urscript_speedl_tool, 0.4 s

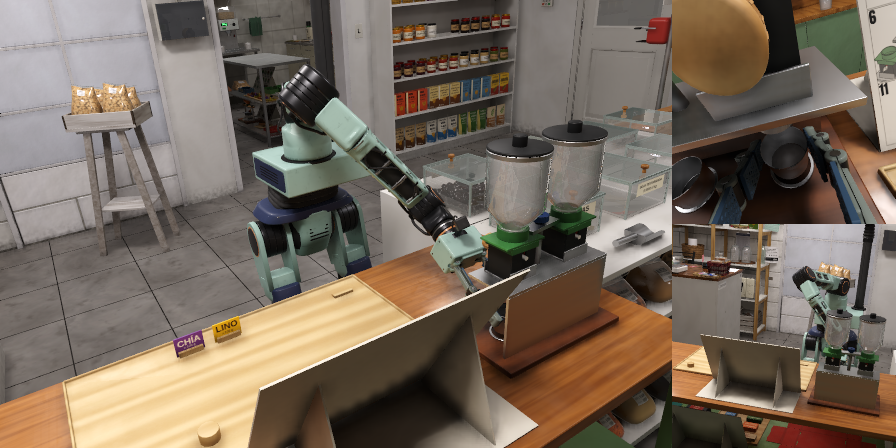R 282 580 847, 42 50 -76, -87 -2 -49, 54. Base. Camera 647, -3 41 91, 100 8 0

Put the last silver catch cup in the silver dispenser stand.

speedl(in_tool([-0.009, 0.000, 0.003, 0.01, -0.06, 0.01]), a=5)
rq_move(172)
set_base([0.000, 0.000, 0.000])
